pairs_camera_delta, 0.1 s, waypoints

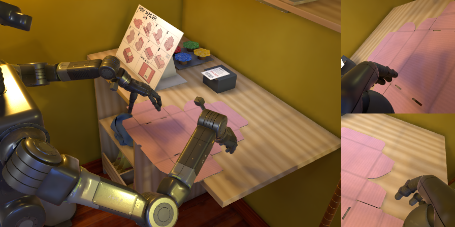R 152 115 1247, -28 60 75, 87 -17 46, 71, tips 15 7 125, 21 84 126, 4 103 125, -12 89 122, -28 91 109. L -106 -17 1441, 9 81 57, -99 11 1, 96, tips 15 12 123, 21 -106 124, 4 -106 125, -13 -107 122, -28 -104 102. Base. Camera 1797, 4 -81 -58

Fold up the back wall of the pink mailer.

R: position x=+6 y=-5 z=+1 rotation rx=+7.5 ry=+1.9 rz=+8.2 grip=-4 thumb thumb_x=+0 thumb_y=+1 thumb_z=-1 index index_x=+0 index_y=+1 index_z=+0 middle middle_x=+0 middle_y=-8 middle_z=+0 ring ring_x=+0 ring_y=-4 ring_z=+0 little little_x=+0 little_y=-4 little_z=+1 | L: position x=-10 y=+29 z=-41 rotation rx=-0.3 ry=+9.2 rz=+0.9 thumb thumb_x=+0 thumb_y=+0 thumb_z=+0 index index_x=+0 index_y=+0 index_z=+0 middle middle_x=+0 middle_y=+0 middle_z=+0 | base forward=+0 left=+0 turn_left=+0.0
